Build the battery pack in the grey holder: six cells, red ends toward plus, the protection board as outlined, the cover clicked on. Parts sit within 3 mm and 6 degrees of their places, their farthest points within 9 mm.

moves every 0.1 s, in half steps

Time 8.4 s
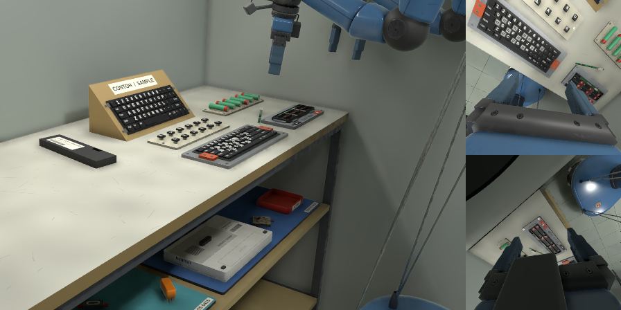C519 R592564687490599502557507418094e657531638 L532564607492599509507491599094e595528551

hold
B502502502
B508506506
B515511511
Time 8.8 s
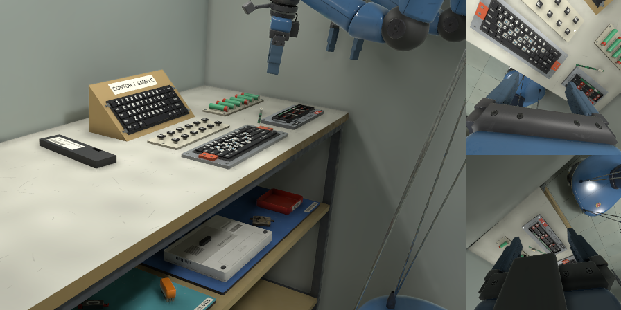C519 R589564686490599502558507419094e655531637 L530563605491599509505491599094e594528551

B522516515
B527520519
B530522522
B531523522
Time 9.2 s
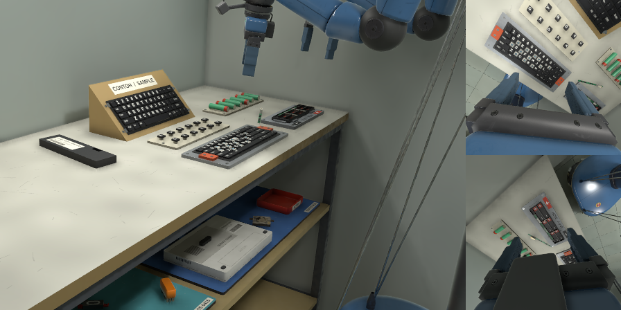C519 R567564679490600501562507422094e638531635 L512564595491599509499491600094e582528545

B530522521
B526519519
B520515516
B514511511
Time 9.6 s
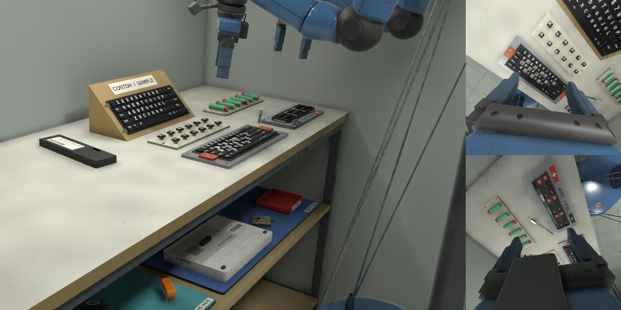C519 R547564672490600501567507426094e620531632 L497564585491599508494491599094e569528539

B507506506
hold
hold
hold
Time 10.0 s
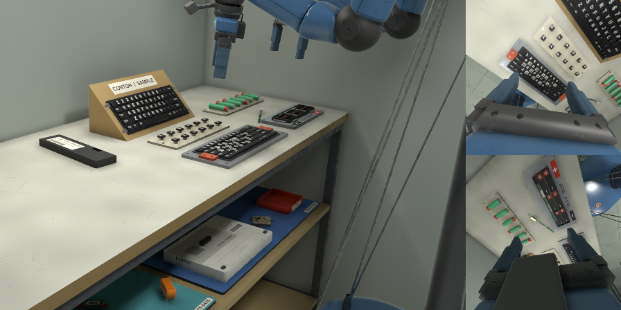C519 R546564671490599501567507426094e617531631 L497564584490599508493491599094e567528538

hold
hold
hold
hold
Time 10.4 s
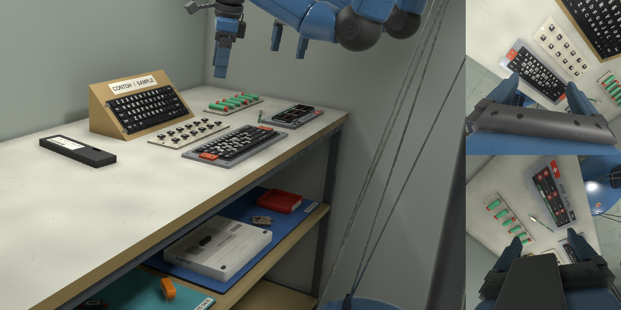C519 R546564671490600501567507426094e617531631 L497564584490599508493491599094e567528538

hold
hold
hold
R501500502502496499500
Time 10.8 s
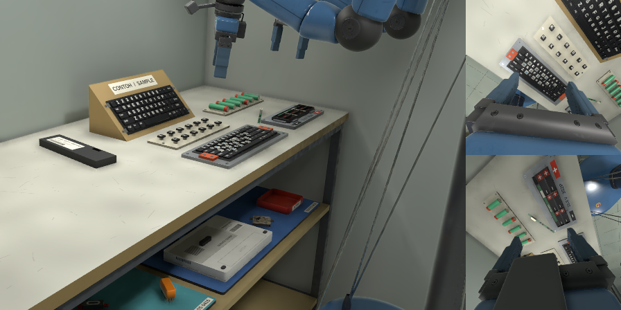C519 R546564671490599501567507426094e617531631 L497564584490599508493491599094e567528538

R497500503504490500500
R494504507509480501500
R492508514511472500460
R491510521513468499460
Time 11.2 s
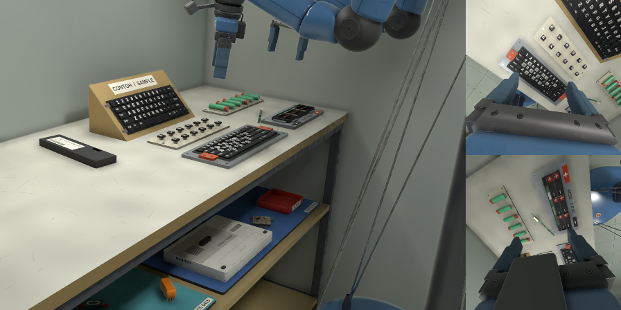C519 R545565674489599506579512439094e617531631 L497564584490599508493491599094e567528538

R489512528515466501460
R486518531515466501500
R483520534515466501500
R482522537515464501460
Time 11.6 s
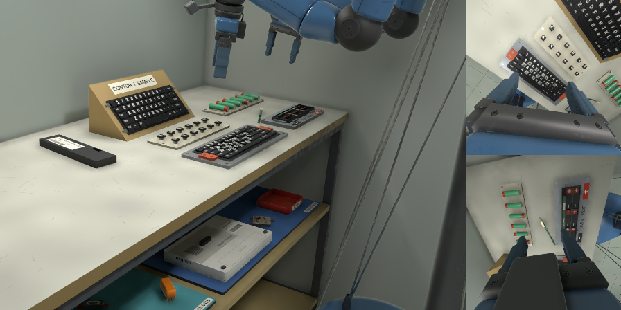C519 R542570681487598514592517464063e616530632 L497564584490599508493491599094e567528538

R481522539515464501460
R481524539515466501471
R481526541515466501500
R481528541515466501500
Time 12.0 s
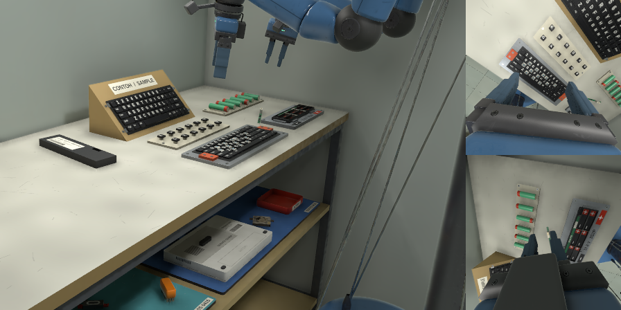C519 R537575690482596520598520491026e614530634 L497564584490599508493491599094e567528538

R480528542515466501500
R480528542515466501500
R480528542515464501500
R480528542515464501500
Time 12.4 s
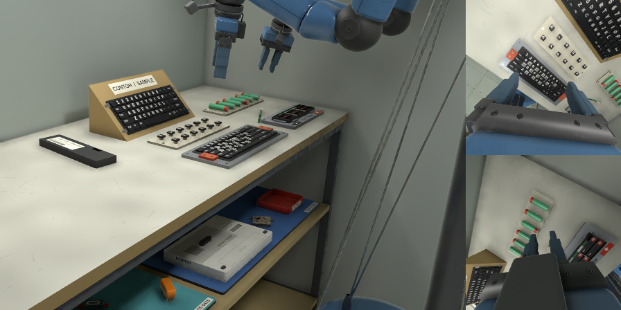C519 R533582699476594525596519520026e612529636 L497564584490599508493491599094e567528538

R480528542515466501500
R481528539515466501500
R481528539515466501500
R482528537515464499500
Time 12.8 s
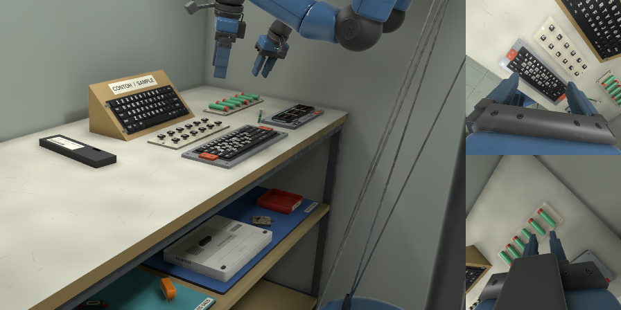C519 R528589708469591528587516546026e609528640 L497564584490599508493491599094e567528538

R483526534515464499500
R484526532515466501500
R484526530513466501500
R487524527513466501500
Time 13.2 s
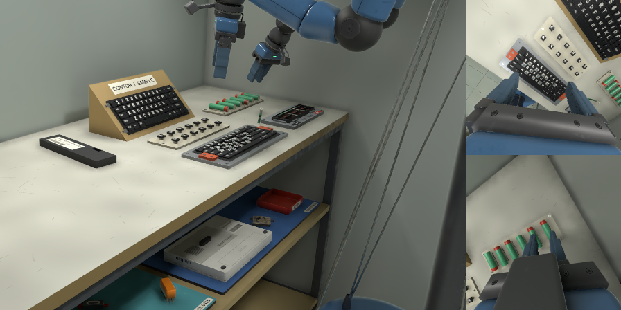C519 R524595715461588528572510569026e605526645 L497564584490599508493491599094e567528538

R489522521515464501500
R492520514515466501500
R493516509513470501500
R495512504511478500500
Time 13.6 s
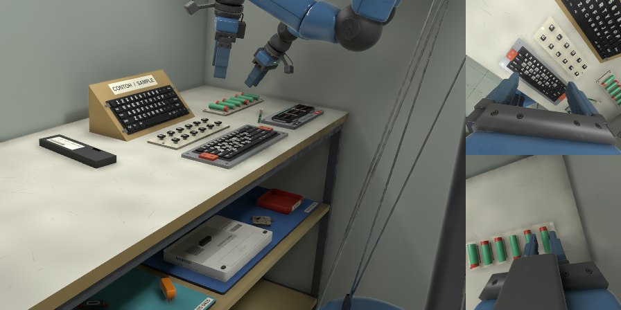C519 R522599718454584527553502585026e604525648 L497564584490599508493491599094e567528538

R499510503506486500500
R500514500502492499500
R502514499
R501510497
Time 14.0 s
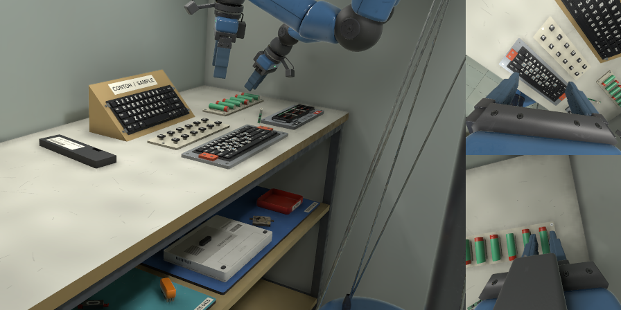C519 R523602718453584526549500587026e603525649 L497564584490599508493491599094e567528538

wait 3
R500498500
hold
hold
R496510501
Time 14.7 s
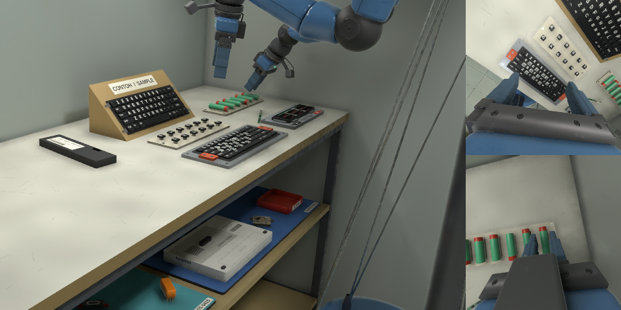C519 R522602718453584526549500587026e603525649 L497564584490599508493491599094e567528538

R493520503
R493524503
R496524501
R500514500
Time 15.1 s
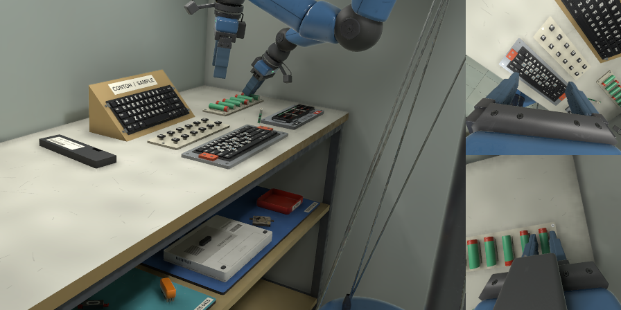C519 R521607719453584526549500587026e600523652 L497564584490599508493491599094e567528538

hold
hold
R500498500502500499486
R500500500
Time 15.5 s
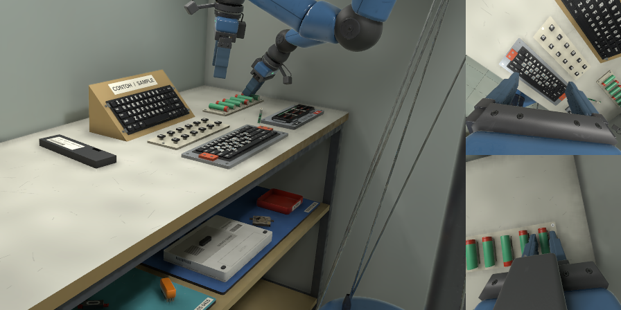C519 R521607719453584526549500587026e600523652 L497564584490599508493491599094e567528538

hold
hold
hold
hold
R502496499498502501495
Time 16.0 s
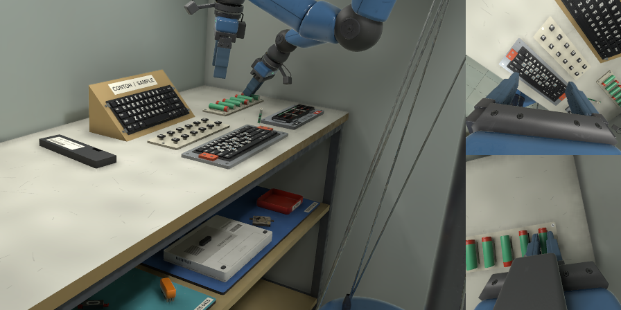C519 R521607719453584527549499587017e600523652 L497564584490599508493491599094e567528538

R502490499498506501500
R504482499500514500500
R511474494500524500500
R517470487497530499500
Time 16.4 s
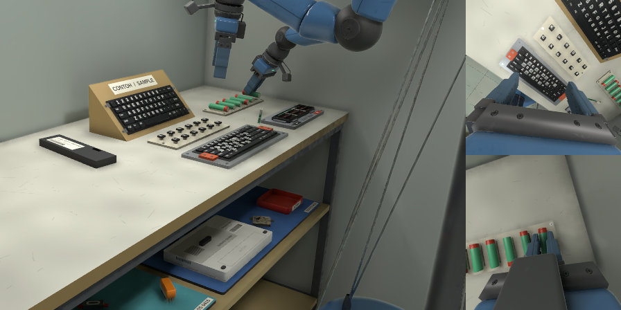C519 R522604718456584531558500582017e602524649 L497564584490599508493491599094e567528538

R525470482497534499500
R531474480497536499500
R536478476498536501500
R539482474498538501500
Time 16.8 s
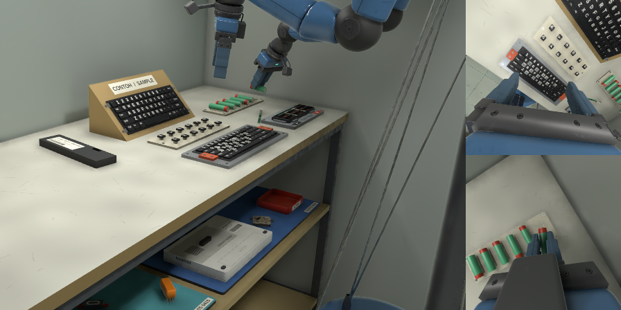C519 R529598714466585540577501564017e608528641 L497564584490599508493491599094e567528538

R542486469497538499500
R542488469497536499500
R544488468497536499500
R546490468497536499500
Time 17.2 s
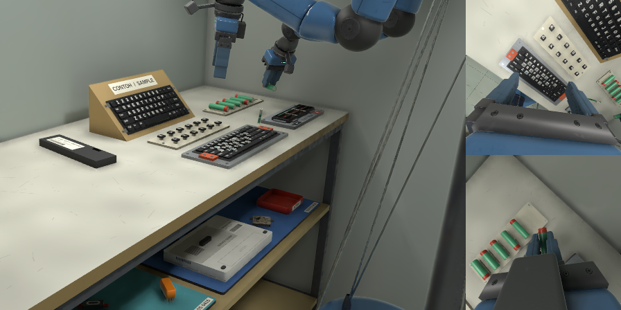C519 R538595707478586546592502540017e615530634 L497564584490599508493491599094e567528538

R547494467498536501500
R547496465496538500500
R547498465496538500500
R543500467497536499500
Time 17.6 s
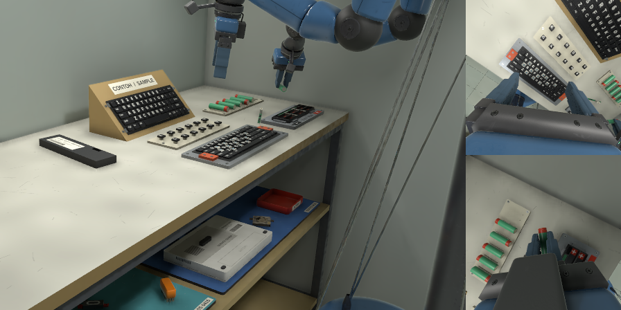C519 R548594699492587548599503512017e620531629 L497564584490599508493491599094e567528538

R543502467497536499500
R542504469497536499500
R540508470497536499500
R536510471497536499500
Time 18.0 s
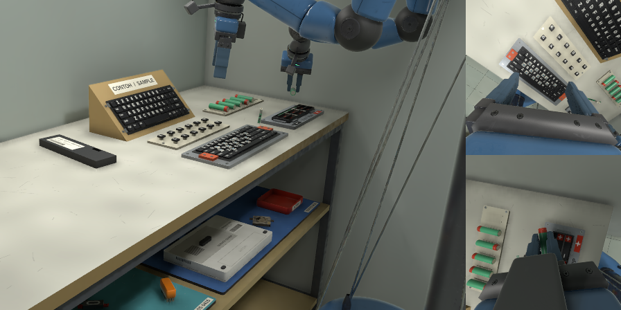C519 R558595692506588547599502485017e624531627 L497564584490599508493491599094e567528538

R533510475497536499500
R527514481496536500500
R520516486496534500500
R512516491497526499500
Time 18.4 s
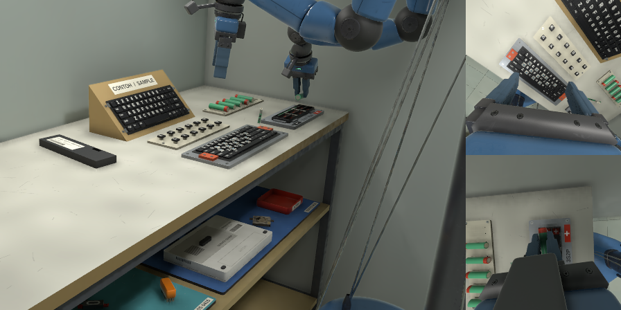C519 R564598688518589541591501459017e623531627 L497564584490599508493491599094e567528538

R504514494500516500500
R503514497500508500500
R502514499
R500512500
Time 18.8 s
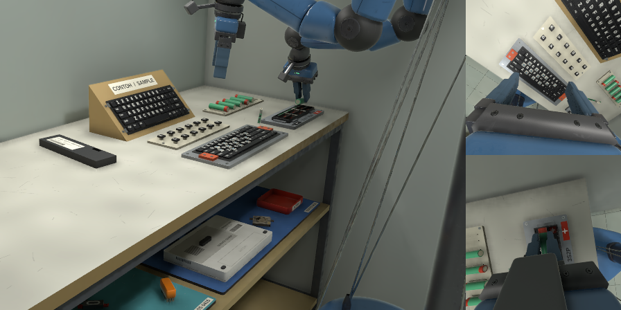C519 R565602687522589540588500452017e621531628 L497564584490599508493491599094e567528538

hold
hold
hold
hold
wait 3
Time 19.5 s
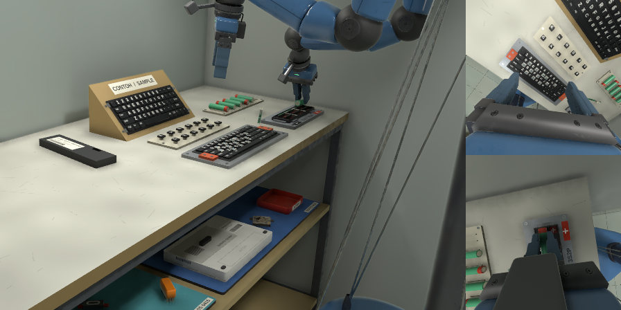C519 R564602687522589540588500452017e621531628 L497564584490599508493491599094e567528538

R502506499500502500500
R504510499
R503508501504502499500
R501506502507500495500
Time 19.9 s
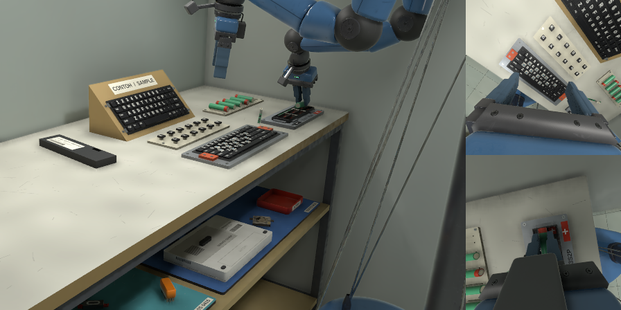C519 R565604687523588541587500451017e621531628 L497564584490599508493491599094e567528538

R500504500511500494500
R499504498512500493510
R499502498509500495509
hold
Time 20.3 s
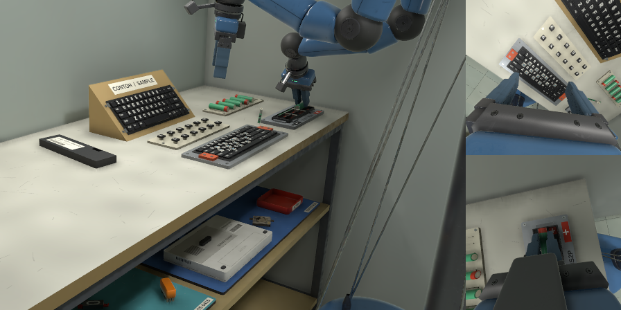C519 R565605687527584547587500451017e619531629 L497564584490599508493491599094e567528538

hold
hold
hold
R502496499
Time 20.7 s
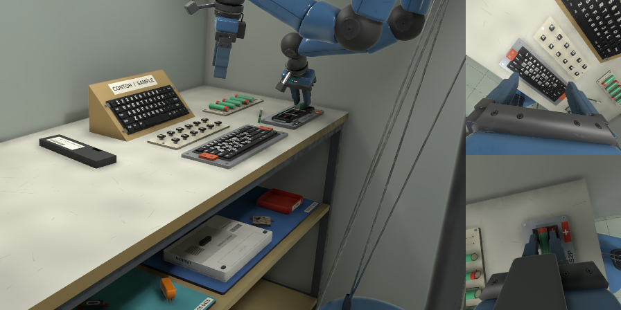C519 R565605687527584547587500451026e619531629 L497564584490599508493491599094e567528538

R500486500
R498476501
R493476505
R488484507
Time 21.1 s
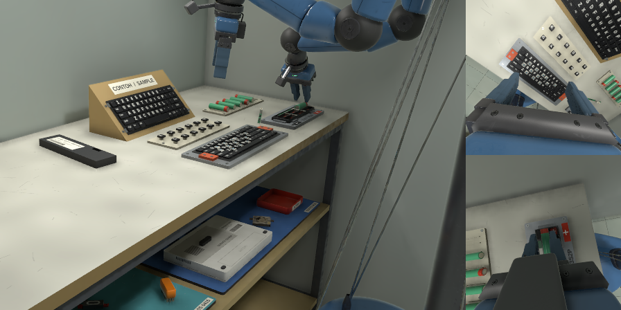C519 R564600688527584547587500451026e619531628 L497564584490599508493491599094e567528538

R481494512
R481504512
R486514508
R494522502
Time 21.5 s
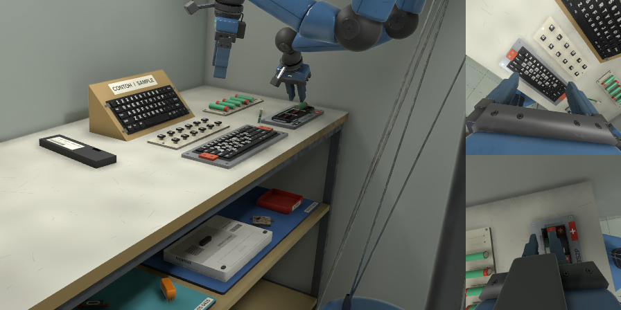C519 R560602690527584547587500451026e615530630 L497564584490599508493491599094e567528538

R498524501
R502524499
R504524499
hold
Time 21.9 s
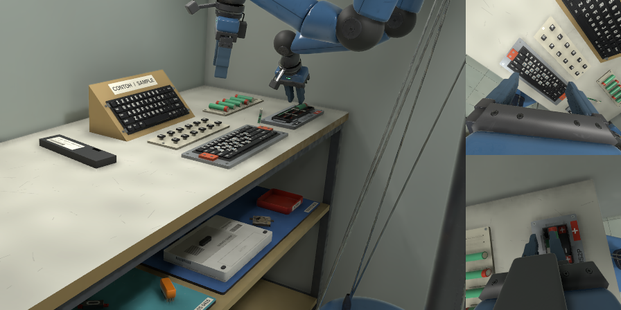C519 R560603690527584548587500451026e613530631 L497564583490599508493491599094e567528538

hold
hold
R504518499499496503500
R500512500500490504500
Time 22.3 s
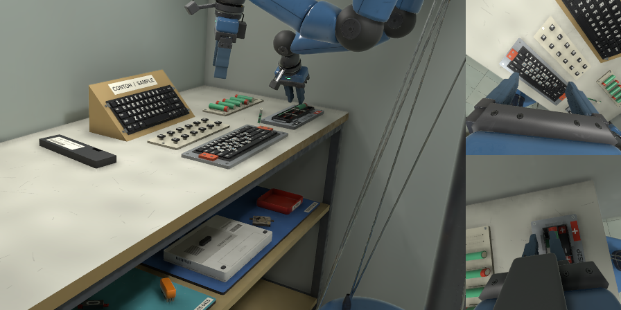C519 R560603690527583548588499453026e613530631 L497564584490599508493491599094e567528538

R495504504500480504500
R488494509499472503500
R478486515501466502500
R470480516501462502500
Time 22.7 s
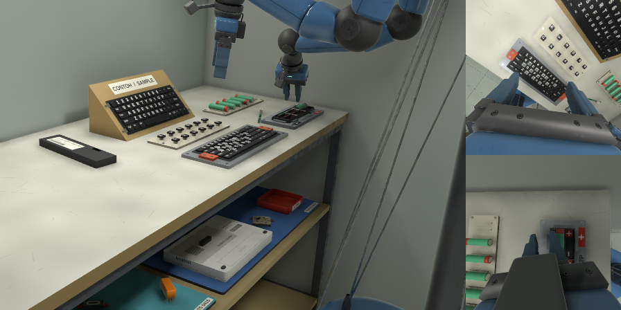C519 R556602692515584552596500473026e617531629 L497564584490599508493491599094e567528538

R466482517501462502500
R462484519501464502500
R460486519501464502500
R456488519500464500500
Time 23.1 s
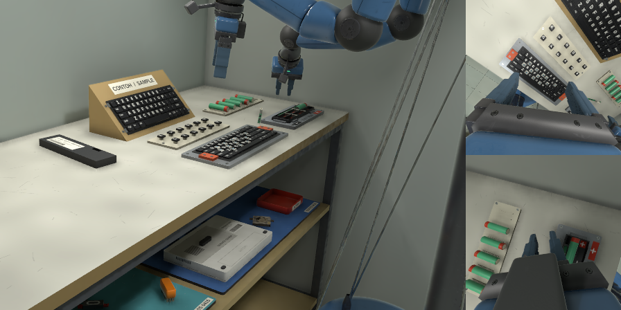C519 R548598696499584554600500501026e618531629 L497564584490599508493491599094e567528538

R455490521500464500500
R455492521500464500500
R455494521502464499500
R454494520503462501500
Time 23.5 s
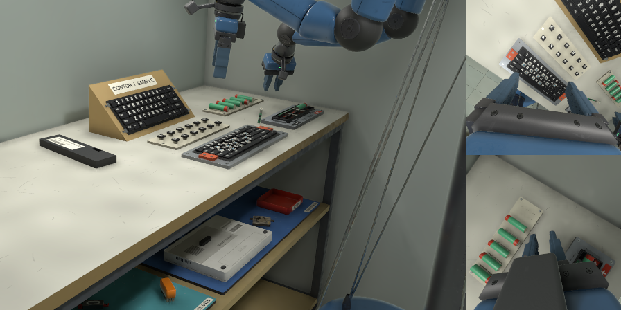C519 R537597701485584553596500528026e615530631 L497564584490599508493491599094e567528538

R454496520501462502500
R456498519500464500500
R457498521500464500500
R458502518500464500500
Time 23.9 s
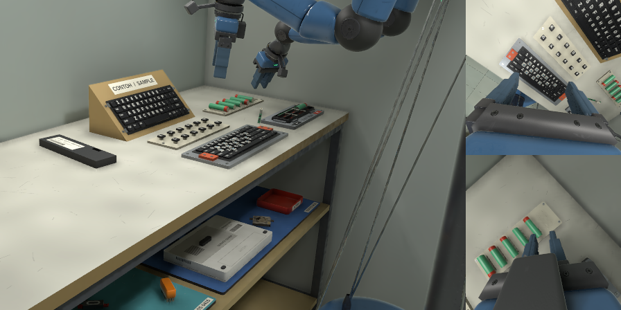C519 R528596705470583546584500554026e611529635 L497564584490599508493491599094e567528538

R461504517500464500500
R463504514500464500500
R466502513501464502500
R472506511500464500500
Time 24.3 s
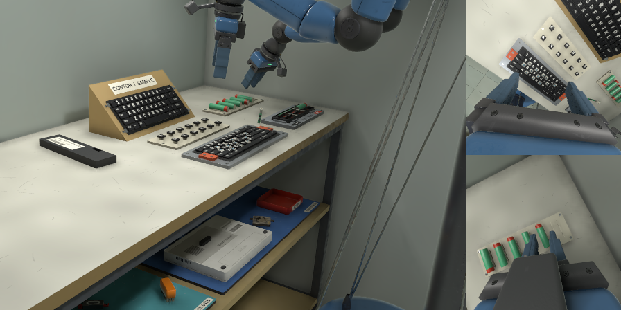C519 R520597708459583537567500574026e607528640 L497564584490599508493491599094e567528538

R479508508500464500500
R484508504500468500500
R494510500500478500500
R498510501500488500500
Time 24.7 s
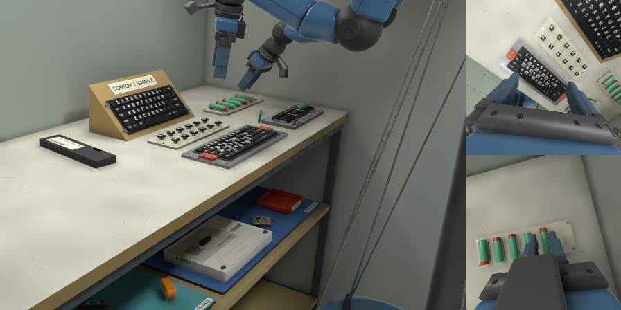C519 R517600709452583528550500586026e604526644 L497564584490599508493491599094e567528538

R500514500500494500500
R500514500
R502510499
hold
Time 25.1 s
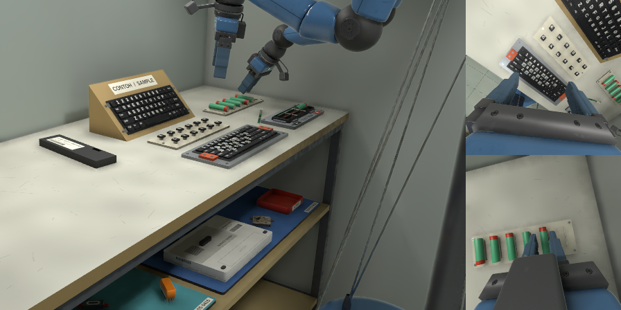C519 R517602709452583527549500587026e603526645 L497564584490599508493491599094e567528538

hold
hold
R497508499
R494518502
R494524502
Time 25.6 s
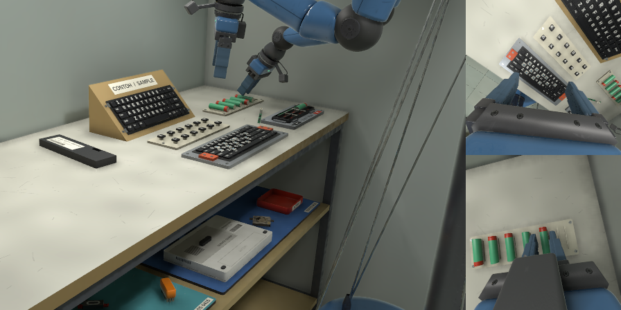C519 R516604709452583527549500587026e602525646 L497564584490599508493491599094e567528538

R496522501
R500514500
hold
hold
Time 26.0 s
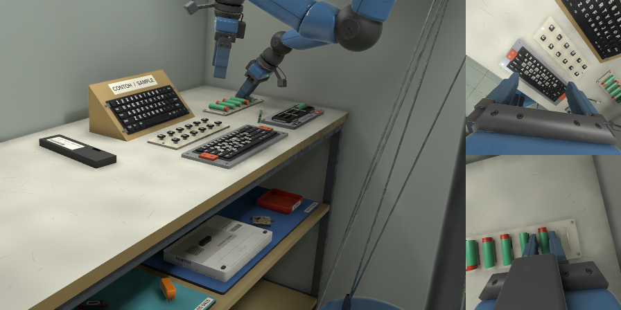C519 R516607709452583527549500587026e600524648 L497564584490599508493491599094e567528538

R500498500502500499487
R500500500
hold
hold
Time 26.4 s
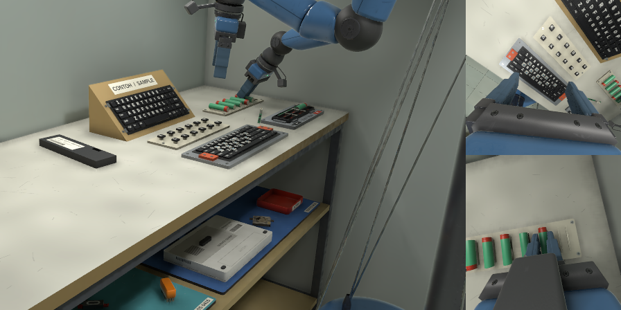C519 R516607709452583527549499587017e600524647 L497564584490599508493491599094e567528538

hold
hold
R502498499500500500494
R502492499499504503500
R502486499499510503500
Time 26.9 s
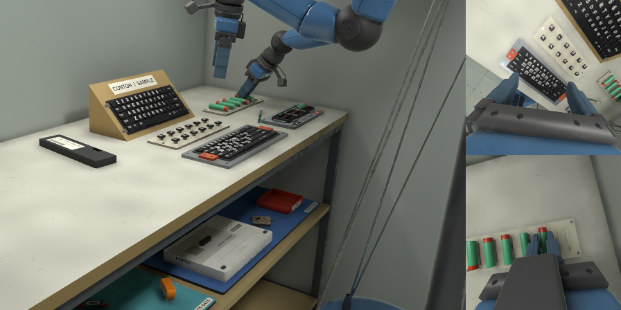C519 R516606710452583528551501586017e601524647 L497564584490599508493491599094e567528538

R509478496497518503500
R519472493496528506500
R528470489496534506500
R535472485496536506500
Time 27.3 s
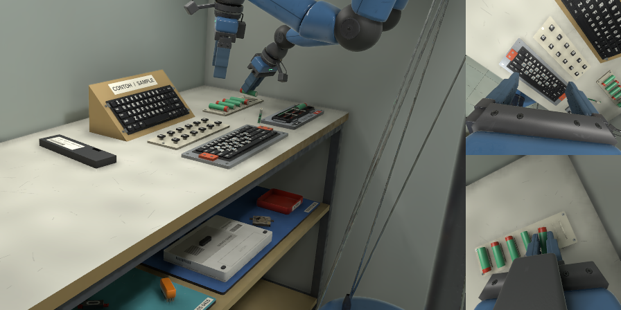C519 R521601708456582536568505573017e606527641 L497564584490599508493491599094e567528538

R542476482497536508500
R546480480497536508500
R549482477496536506500
R553484476494536507500
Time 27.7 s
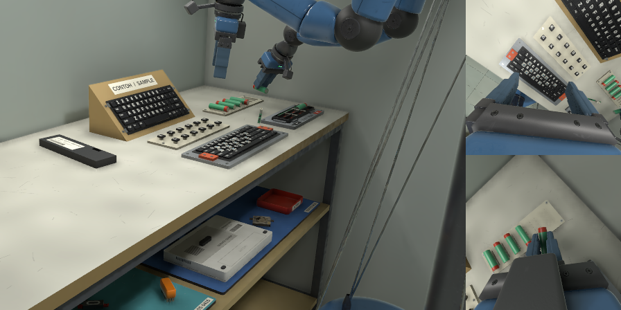C519 R531596703463581544585511552017e616530633 L497564584490599508493491599094e567528538

R555488475494536507500
R557492474496536506500
R557494474496536506500
R558494472497538508500
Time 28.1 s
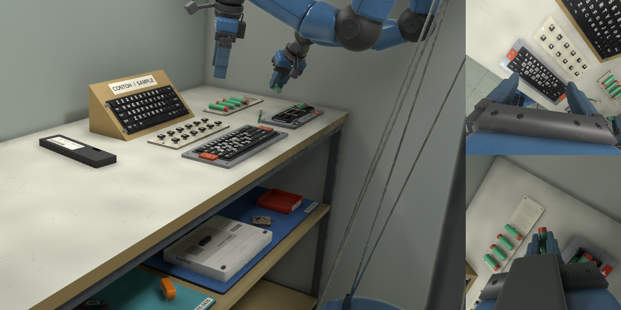C519 R543594697472581550595517526017e625531626 L497564584490599508493491599094e567528538

R558496472497538508500
R556500472494536507500
R554502473494536507500
R552504474496536506500
